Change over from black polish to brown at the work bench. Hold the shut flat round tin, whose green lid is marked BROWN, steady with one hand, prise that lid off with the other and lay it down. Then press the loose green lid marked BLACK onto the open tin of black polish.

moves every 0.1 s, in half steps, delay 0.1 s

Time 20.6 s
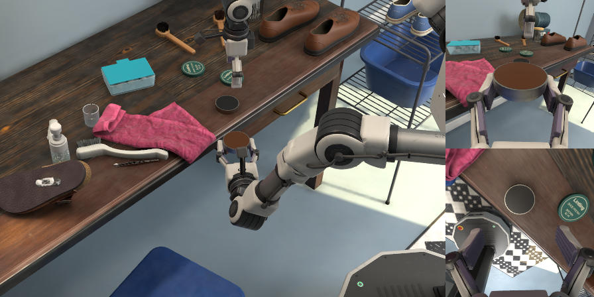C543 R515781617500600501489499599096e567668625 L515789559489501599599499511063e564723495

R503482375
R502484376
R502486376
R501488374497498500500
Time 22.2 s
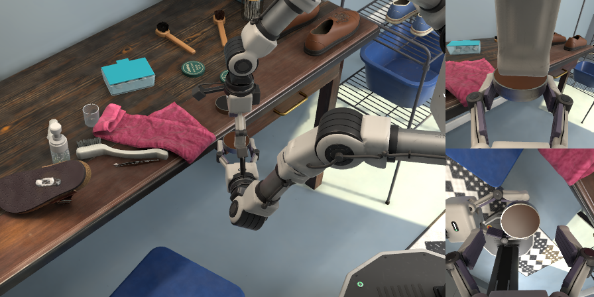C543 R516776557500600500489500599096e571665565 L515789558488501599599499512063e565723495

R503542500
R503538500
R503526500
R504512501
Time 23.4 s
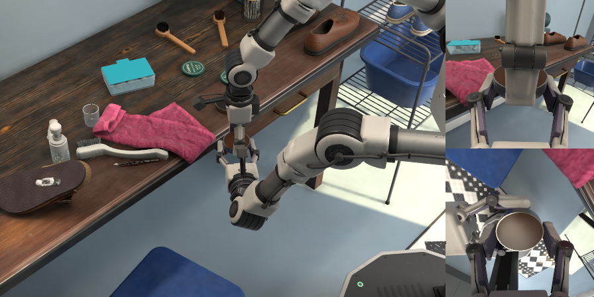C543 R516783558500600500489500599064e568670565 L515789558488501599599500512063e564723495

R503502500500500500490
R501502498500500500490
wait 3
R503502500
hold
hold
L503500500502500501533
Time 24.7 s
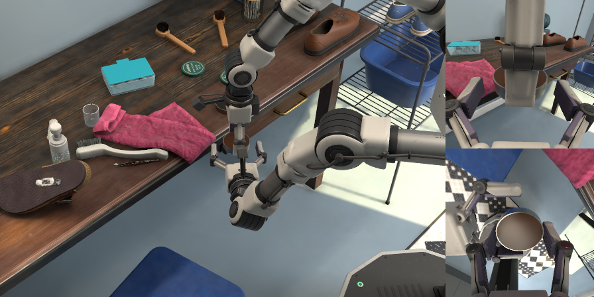C543 R516783558500600500489500599064e567670565 L515789558488500599599500512096e565724495

hold
R504500512 L503500485
R502498538 L505500462
R506498568 L508500437
R513500595 L509500425
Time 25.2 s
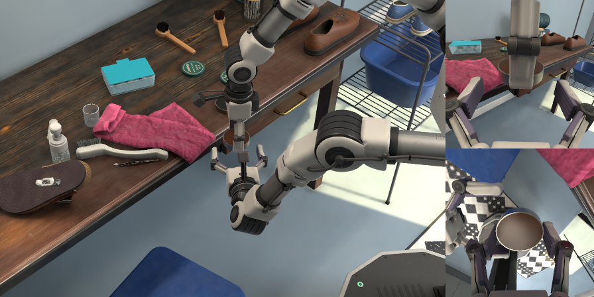C543 R516783564500600500489500599064e566668571 L516789552488500599599500512096e564722491

R522502611 L511500419
R527502617 L512500418500502500500
R530504617 L510500426
R530504617 L507500439
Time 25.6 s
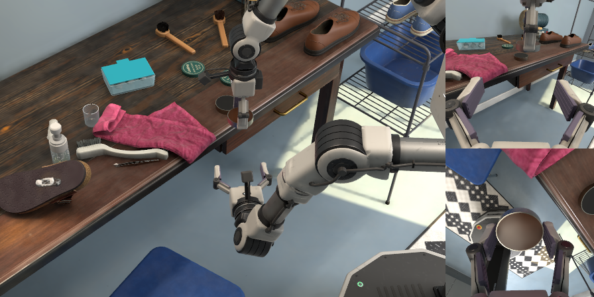C543 R520784587500600499489501599064e564664593 L518788536488500599599500512096e562720481

R530506617 L506502460
R530506617 L504502481
R532506618
R532504618 L503500500
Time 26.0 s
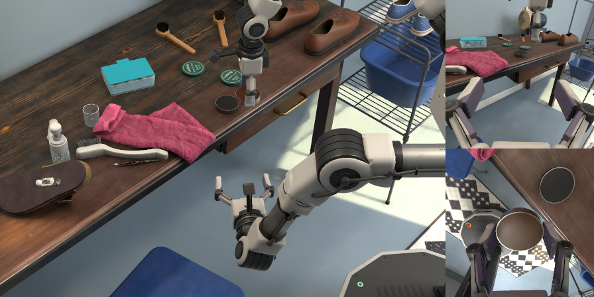C543 R524785607500600499489501599064e566664613 L518789531489500599599500511096e562720477

R532504618
R532504618
R530506617
R530506617
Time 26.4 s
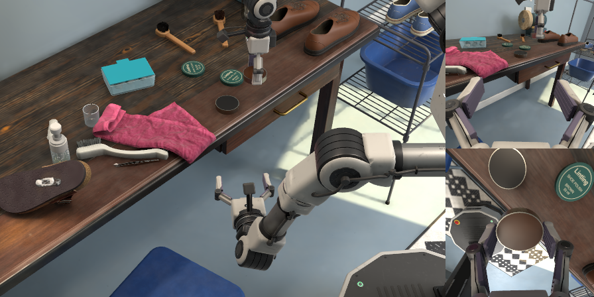C543 R530785630499600498489501599064e575668641 L519789531489500599599500511096e562720477

R530510617
R530516617
R529530611
R527550600
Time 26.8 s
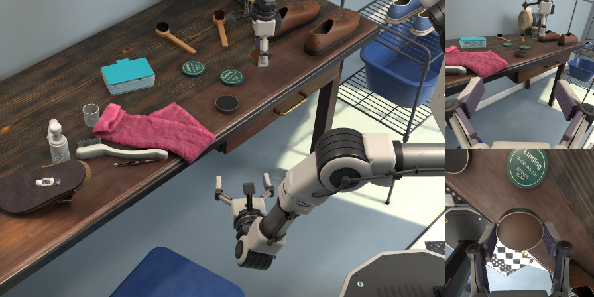C543 R535789656499600499489501599064e592681668 L519789531489500599599500511096e562720477

R522566577
R513576544
R506570516
R502554501
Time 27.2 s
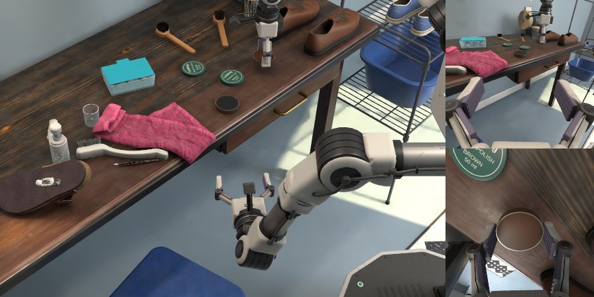C543 R538801666500600499489501599064e593689672 L519789531489500599599500511096e562720477

R501532498502500501532
R503514500
hold
hold
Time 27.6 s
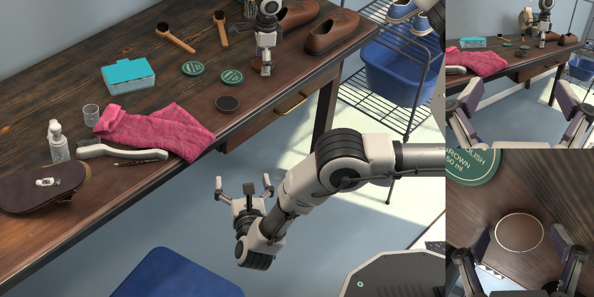C543 R538807667500600500489500599096e587692670 L519789531489500599599500511096e562720477

R504500498
hold
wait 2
R501468498
R492440497
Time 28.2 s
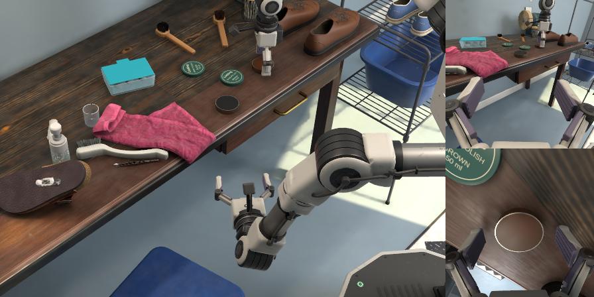C543 R538807666500600500489500599096e587692670 L519789531489500599599500511096e562720477

R459434495500504503500
R423448492500506503500
R393474488499508504500 L500502497
R380492486500510507500
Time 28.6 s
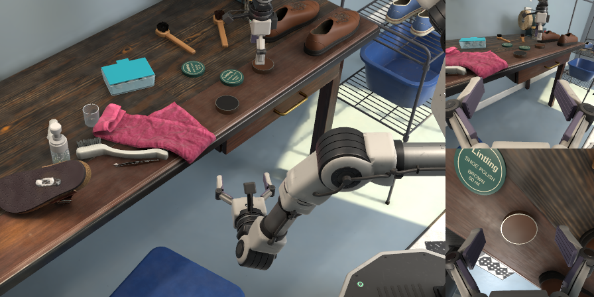C543 R530796666499600500491500600096e586686666 L519788531489500599599500511096e562720477

R379504488501512508500
R385508489500514510500
R388508489500514510500
R395508489500512510500
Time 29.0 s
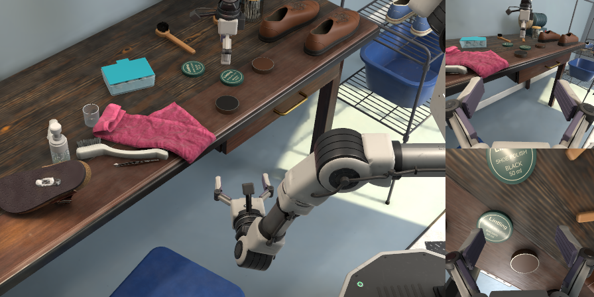C543 R506796663495600501499499600096e568690649 L518789531489500599599500511096e562720477

R411508491500510510500
R434508493500508507500
R463504496
hold
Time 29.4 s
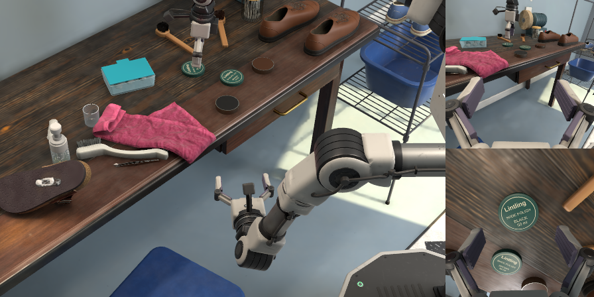C543 R488797661491600501506500600096e558704638 L518789531489500599599500511096e562720477

R503498500500500503500
hold
hold
R503516500
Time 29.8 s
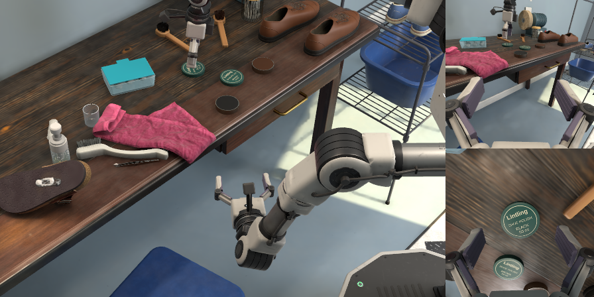C543 R486797661489599501506500600096e557706637 L519789531489500599599500511096e562720477

R503532500
R503542500
R503540500
R503532500
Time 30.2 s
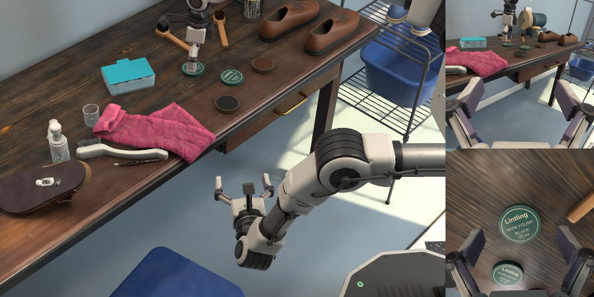C543 R486802661489599501506500600096e557710636 L518789531489500599599500511096e562720477

R504522498
R502510497
hold
R504500498
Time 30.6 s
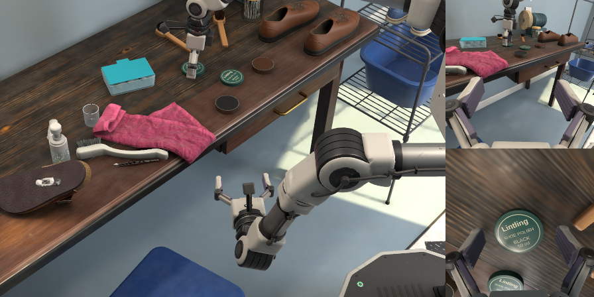C543 R486807662489599501506500600096e556715636 L518789531489500599599500511096e562720477

R504500498500500500460
R504498498500500500460
R504498498500500500460
R504498498502500501460
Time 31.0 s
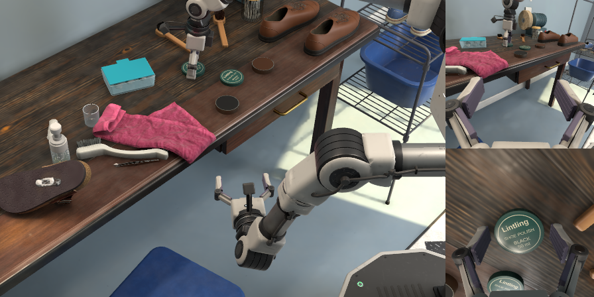C543 R486808661490599500506500600073e556715635 L518789531489500599599500511096e562720477

R504500498502500501490
R504500498500500500490
R504500498500500500490
hold
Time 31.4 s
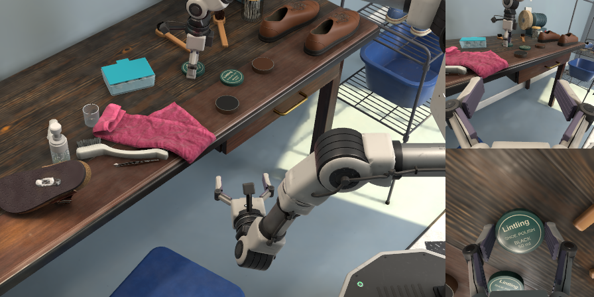C543 R486808661489599501506500600069e556715636 L518789531489500599599500511096e562720477

hold
hold
hold
R504474498
R507448493
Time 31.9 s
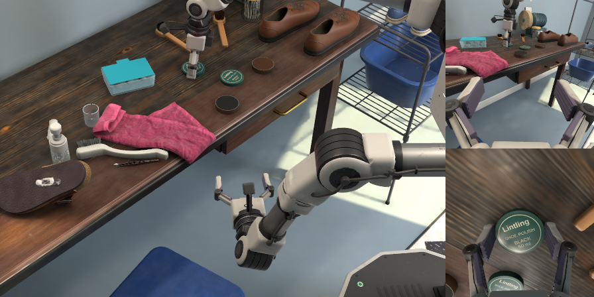C543 R486807661489599501506500600069e556715636 L518789531489500599599500511096e562720477

R521428471
R539432442
R552454417
R559478402
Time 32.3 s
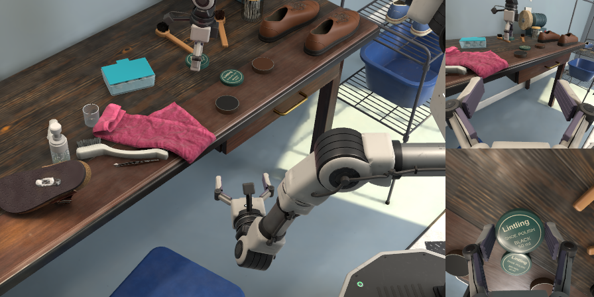C543 R490795654488599501506499600069e559699637 L518789531489500599599500511096e562720477

R564500396
R564508396
R561510401
R558508408
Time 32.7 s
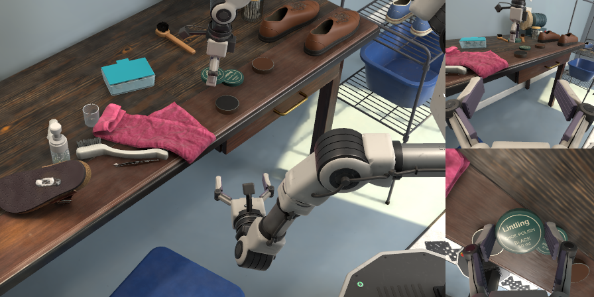C543 R502795635488599502506499600069e561684632 L518789531489500599599500511096e562720477

R549506424
R538506443
R523506467
R510504485
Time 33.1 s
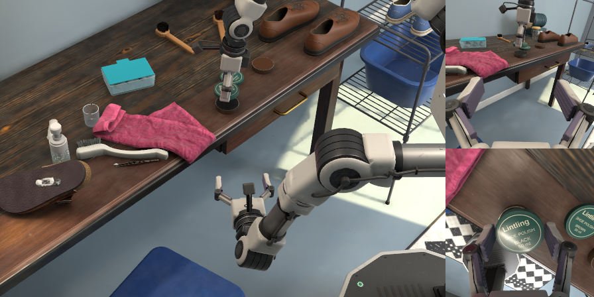C543 R511796621489599501506499600069e561677624 L518789531489500599599500511096e562720477

hold
R503500500
hold
R500506500499500494500
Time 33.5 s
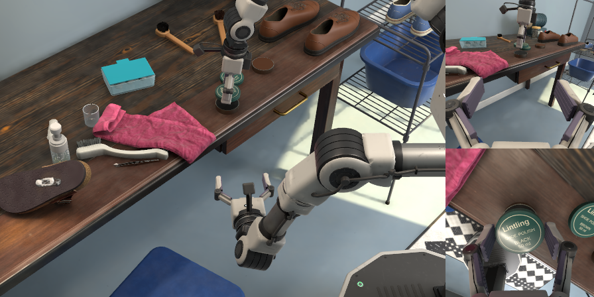C543 R511796620489599501506500600069e561677624 L518789531489500599599500511096e562720477

R494514501499500484500
R492522501499500477500
R491528499499500474500
R497526498499500477500
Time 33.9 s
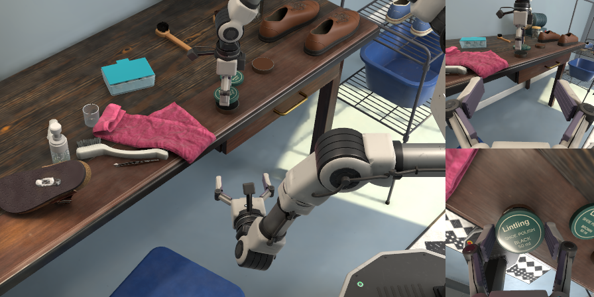C543 R509799621500600500506500600069e559681622 L518789531489500599599500511096e562720477

R502522497499500484500
R507514497499500492500
R511508498
R513504499500500503500
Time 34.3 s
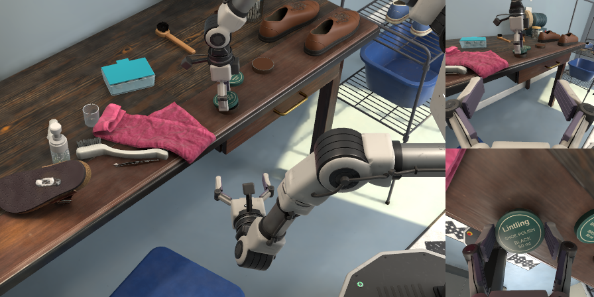C543 R509803621511599499506500600069e555689619 L518789531489500599599500511096e562720477

R513506499502500514500
R511508498502500521500
R508508499503500524500
R506508499502500521500
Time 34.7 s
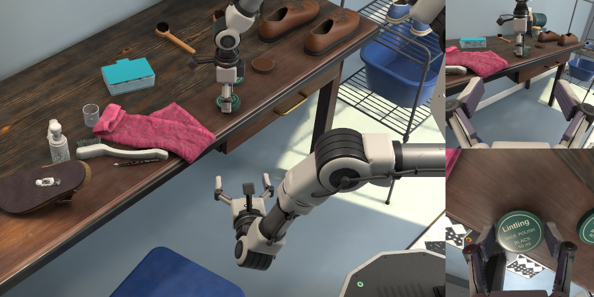C543 R511804621501600500506500600069e556686621 L518789531489500599599500511096e562720477

R506508499502500518500
R504506498501500516527
hold
hold
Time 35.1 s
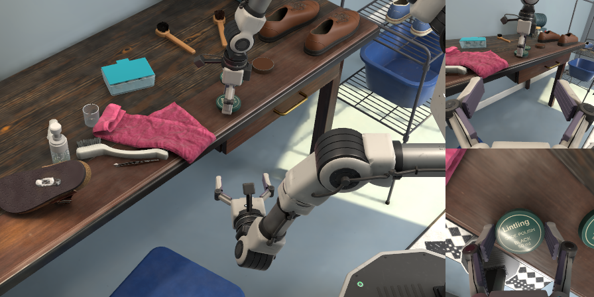C543 R512805621489599501506500600082e558684623 L518789531489500599599500511096e562720477

hold
R504500498
hold
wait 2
R503492500499500494500
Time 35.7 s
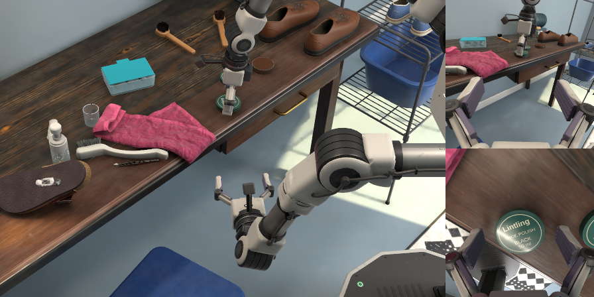C543 R512806620489599501506500600096e558684623 L518789531489500599599500511096e562720477

R503482500499500487500
R503474500499500484500
R504474498500500486460
R504480498500500490460
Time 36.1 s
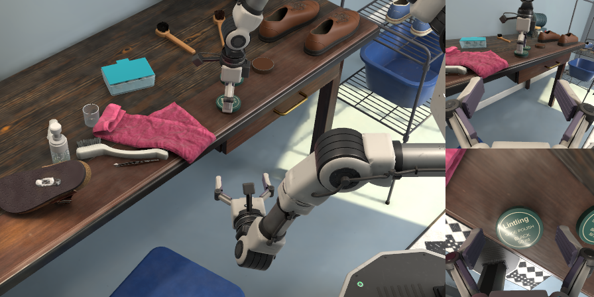C543 R512803621495600500506500600096e558683623 L518789531489500599599500511096e562720477

R504490498501500496460
R503502500500500500460
R503512500500500500477
R503522500
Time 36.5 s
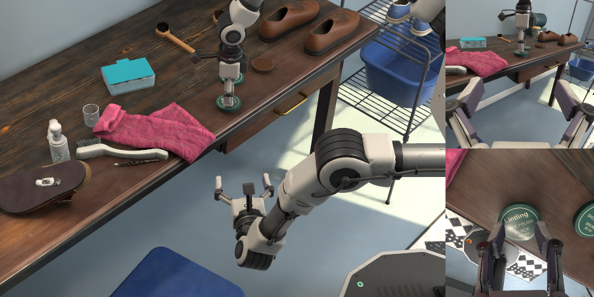C543 R512800621500600500506500600042e558682622 L518789531489500599599500511096e562720477

R501526498
R502528497
R501534498
R503536500
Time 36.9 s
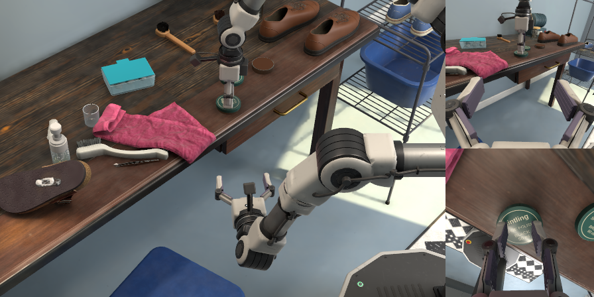C543 R512802621499600500506500600036e557684622 L519788531489500599599500511096e562720477

hold
hold
hold
hold
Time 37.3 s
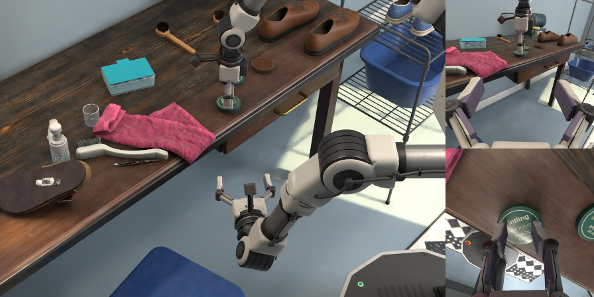C543 R512802620500600501506499600037e557685621 L519788531489500599599500511096e562720477

R503520500497500500503
R503508500
R503498500
R503490500499500502540
R504492501499500502540
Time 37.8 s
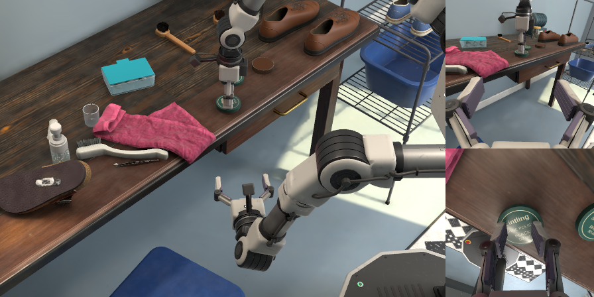C543 R512802620500600501506499600040e557684621 L518789531489500599599500511096e562720477

R506492499499500502540
R504496498500500500521
hold
R501502498
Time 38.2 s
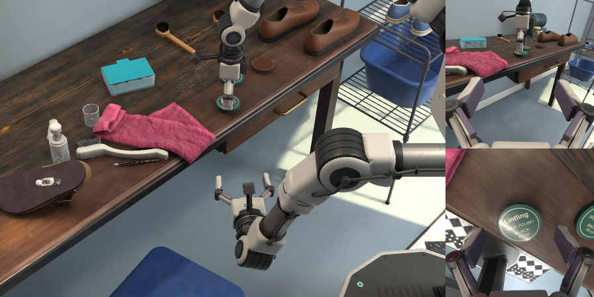C543 R512801621499600500506500600096e558683622 L519788531489500599599500511096e562719477

R503504500
R503512500
R503520500
R502524497
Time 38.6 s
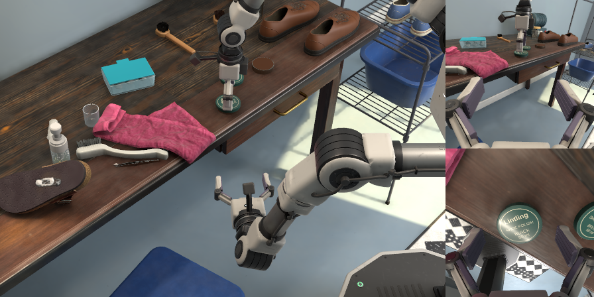C543 R512802621500600500506500600096e557684622 L518789531489500599599500511096e562720477

R502522497
hold
R503504500
hold
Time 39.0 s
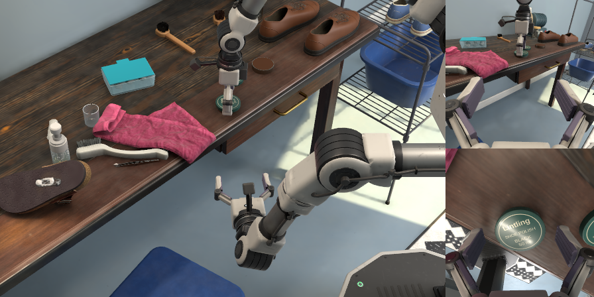C543 R512806620500600500506500600096e556686621 L518789531489500599599500511096e562720477

R503500500500500500460
R503500500500500500460
R503502500500500500460
R503502500500500500460
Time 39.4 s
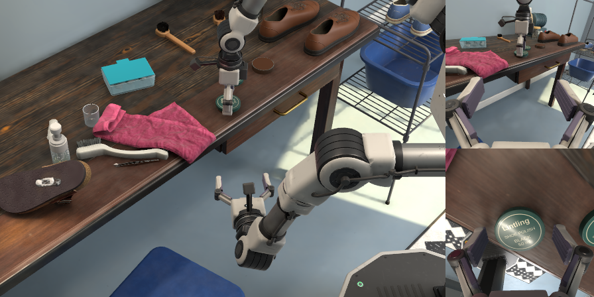C543 R512806621500600500506500600080e556686621 L518789531489500599599500511096e562720477

R501502498500500500490
R501502498500500500490
R501494498500500500490
R503478500
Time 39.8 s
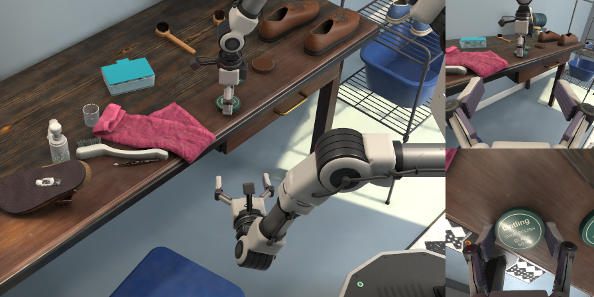C543 R512805621500600500506500600069e556686621 L518789531489500599599500511096e562720477

R504472498
hold
R504494498
hold
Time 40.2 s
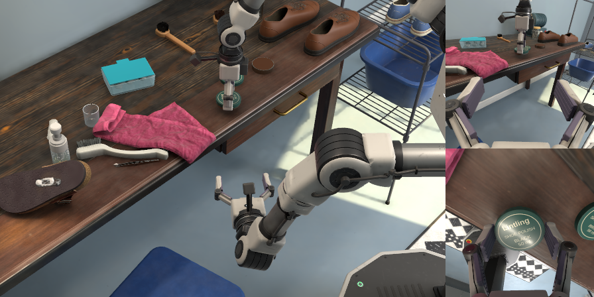C543 R512802621500600500506500600069e558683622 L519789531489500599599500511096e562720477

hold
hold
hold
R503510500
R503518500
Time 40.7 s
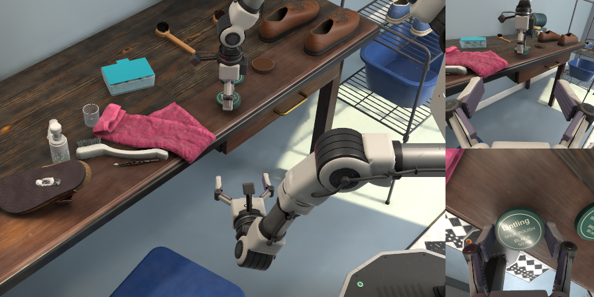C543 R512802621500600500506500600069e558684622 L518789531489500599599500511096e562720477

R501524498
R501518498500500503527
R502510497
R504504498
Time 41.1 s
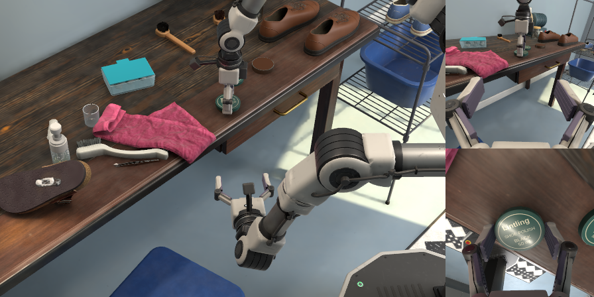C543 R512806621500600500506500600075e556686621 L518789531489500599599500511096e562720477

hold
R503496500
R503470500
R503440500
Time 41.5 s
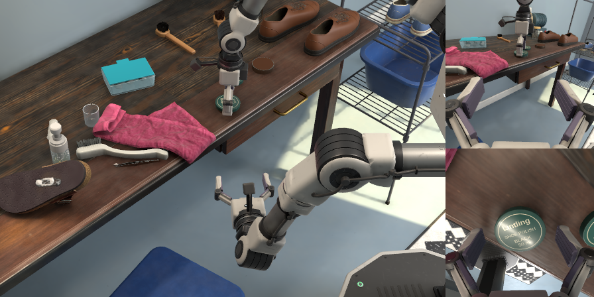C543 R512805621499600500506500600096e557685622 L518789531489500599599500511096e562720477

R504412498
R504402498
R504410498
R501426498
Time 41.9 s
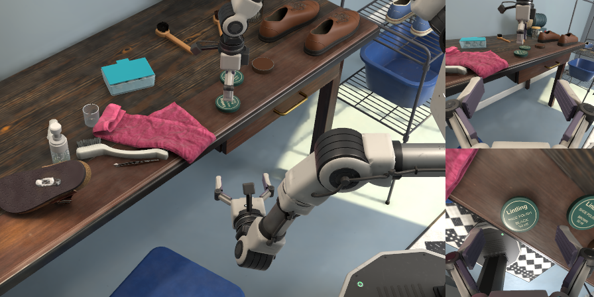C543 R512789621498600500506500600096e564672624 L519789531489500599599500511096e562720477

R503458500
hold
R503500500
hold
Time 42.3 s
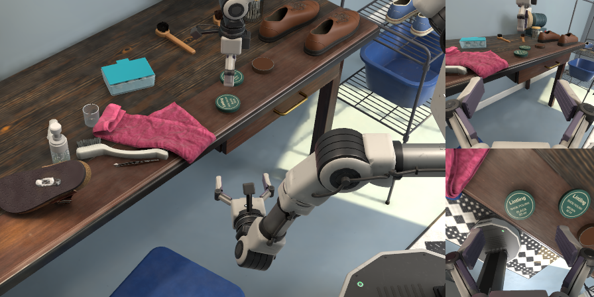C543 R512781621499600500506500600096e566669625 L518789531489500599599500511096e562720477

hold
hold
hold
hold
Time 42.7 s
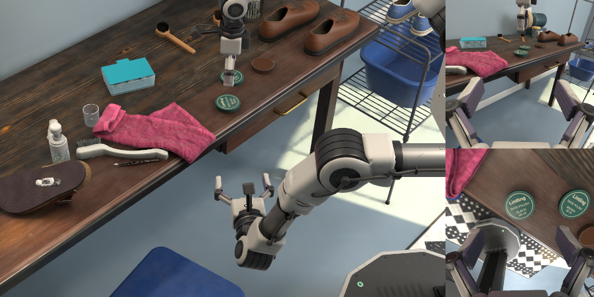C543 R512781621499600500506500600096e566669625 L518789531489500599599500511096e562720477

hold
hold
hold
hold
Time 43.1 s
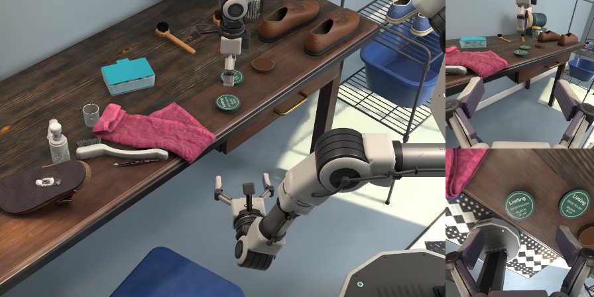C543 R512781621499600500506500600096e566669625 L518789531489500599599500511096e562720477

done
